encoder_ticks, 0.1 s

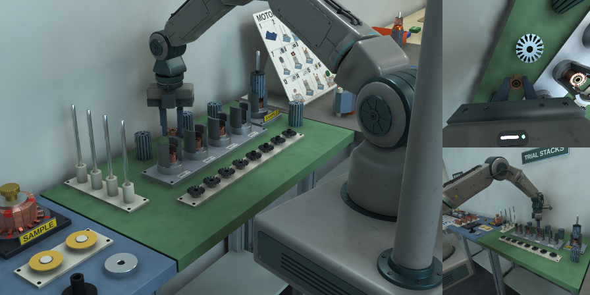R joints 8 59 14 71 -15 52 52, 699 -4 824, 0 0 -100, -69 -72 0, 28. Torso joints 521. Camera -406 765 1407, 69 -58 -43, -65 -76 -1
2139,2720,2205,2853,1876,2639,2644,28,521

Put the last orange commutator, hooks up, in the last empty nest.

2173,2664,2207,2882,1888,2666,2700,18,522
